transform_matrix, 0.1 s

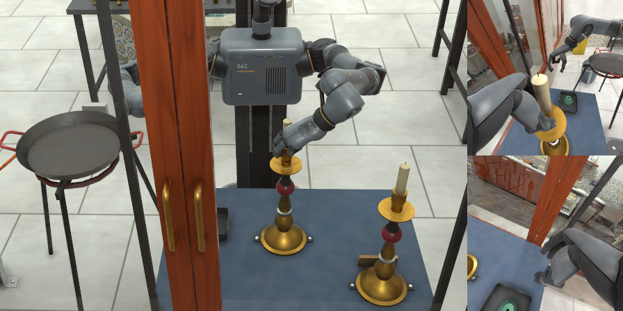R 654 -228 265, 3 26 -97, 100 -9 1, 40, tips 17 18 124, 26 75 125, 6 75 125, -13 41 67. L 634 51 360, -40 -25 -88, -53 85 0, 34, tips 16 -17 124, 25 -66 125, 6 -68 125, -14 -42 56. Base. Camera 1890 -46 1314, -79 -3 -61, -1 100 -3
right matrix: 0.085 0.996 0.034 0.654 0.963 -0.091 0.256 -0.228 0.258 0.011 -0.966 0.265; gripper: 0.040; thumb: 0.017 0.018 0.124; index: 0.026 0.075 0.125; middle: 0.006 0.075 0.125; ring: -0.013 0.041 0.067
left matrix: -0.747 -0.531 -0.400 0.634 -0.469 0.848 -0.247 0.051 0.470 0.003 -0.883 0.360; gripper: 0.034; thumb: 0.016 -0.017 0.124; index: 0.025 -0.066 0.125; middle: 0.006 -0.068 0.125; ring: -0.014 -0.042 0.056
base: 0.000 0.000 0.000

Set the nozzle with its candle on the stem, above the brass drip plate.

right matrix: 0.087 0.996 0.034 0.654 0.962 -0.093 0.256 -0.228 0.258 0.010 -0.966 0.265; index: 0.026 0.076 0.125; middle: 0.006 0.076 0.125; ring: -0.013 0.041 0.066
left matrix: -0.557 -0.774 -0.300 0.633 -0.684 0.633 -0.362 0.052 0.470 0.003 -0.883 0.359; gripper: 0.045; thumb: 0.017 -0.013 0.124; index: 0.026 -0.075 0.125; middle: 0.006 -0.075 0.125; ring: -0.014 -0.041 0.061
